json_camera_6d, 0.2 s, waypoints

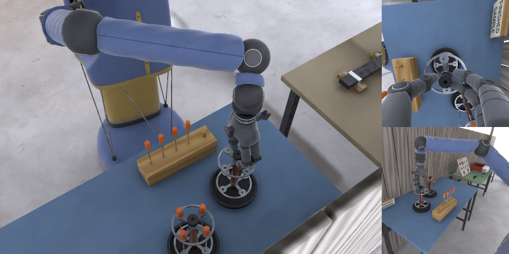R 146 79 1180, 2 59 81, 44 72 -54, 33, tips 0 -28 176, 15 27 178, -15 27 178. Base. Camera 1214, -1 -60 -80
{"arm": {"position": [0.146, 0.079, 1.180], "rotation": [0.899, -0.361, 0.246, 0.437, 0.721, -0.537], "gripper": 0.033, "thumb": [0.000, -0.028, 0.176], "index": [0.015, 0.027, 0.178], "middle": [-0.015, 0.027, 0.178]}, "base": [0.000, 0.000, 0.000]}

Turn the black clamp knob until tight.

{"arm": {"position": [0.145, 0.080, 1.180], "rotation": [0.744, -0.546, 0.385, 0.668, 0.596, -0.446], "gripper": 0.033, "thumb": [0.000, -0.029, 0.177], "index": [0.015, 0.027, 0.178], "middle": [-0.015, 0.028, 0.178]}, "base": [0.000, 0.000, -0.001]}
